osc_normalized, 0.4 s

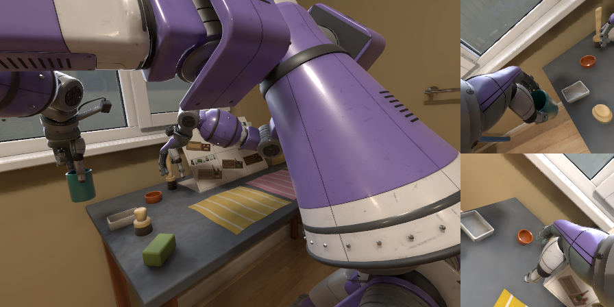R 505 52 112, -1 -1 -100, 98 19 -1, 80, tips 15 0 124, 24 94 125, 6 94 125, -10 40 66. L 448 328 193, 0 0 -100, -100 1 0, 47, tips 16 -13 124, 24 -75 126, 6 -75 124, -10 -43 56. Base. Camera -208 392 329, 74 -64 -21, -66 -74 -8

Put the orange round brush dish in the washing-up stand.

[0.368, 0.205, -0.090, -0.005, -0.003, 0.053, -0.66, 0.000, 0.000, 0.000, 0.000, 0.000, 0.000, 0.000, 0.000, 0.000, 0.000, 0.000, 0.000, 0.000, 0.000, 0.000, 0.000, 0.000, 0.000, 0.32, 0.000, 0.000, 0.000, 0.000, 0.000, 0.000, 0.000, 0.000, 0.000, 0.000, 0.000, 0.000, 0.000, 0.000, 0.000]
